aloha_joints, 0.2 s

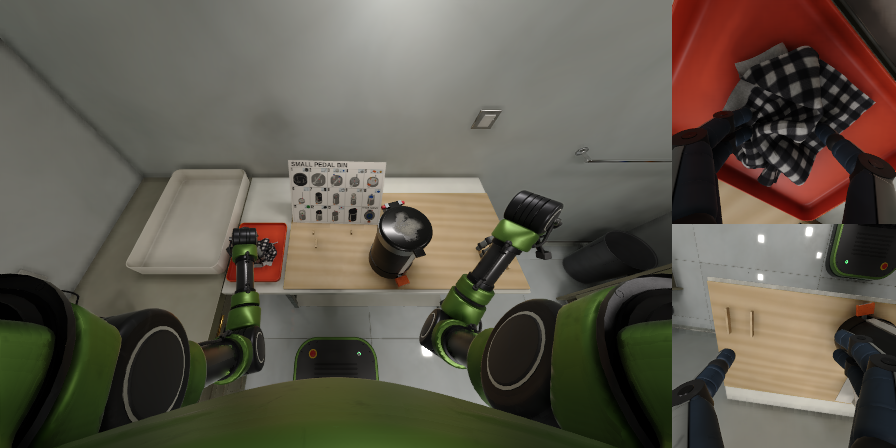R joints 34 8 129 -28 -100 -149, 402 -500 1156, 6 -7 -100, -20 98 -8, 109, tips 0 -64 146, 12 62 147, -12 63 147. L joints 13 1 88 -18 -53 -152, 516 346 874, 0 0 -100, 82 57 0, 70, tips 0 44 146, 12 -43 147, -12 -43 147. Torso joints 771. Base. Head 0 58. Camera 102 -1 1762, 53 0 -85, 0 -100 0
[0.223, 0.019, 1.542, -0.306, -0.924, -2.654, 0.55, 0.000, 0.044, 0.146, 0.012, -0.043, 0.147, -0.012, -0.043, 0.147, 0.586, 0.145, 2.252, -0.496, -1.743, -2.602, 0.87, 0.000, -0.064, 0.146, 0.012, 0.062, 0.147, -0.012, 0.063, 0.147, 0.771, 0.000, 0.000, 0.000, 0.000, 1.012]

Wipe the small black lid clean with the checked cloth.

[0.223, 0.022, 1.513, -0.313, -0.900, -2.643, 0.55, 0.000, 0.044, 0.146, 0.012, -0.043, 0.146, -0.012, -0.043, 0.147, 0.585, 0.146, 2.251, -0.497, -1.743, -2.602, 0.87, 0.000, -0.064, 0.146, 0.012, 0.062, 0.147, -0.012, 0.063, 0.147, 0.771, 0.000, 0.000, 0.000, 0.000, 1.012]
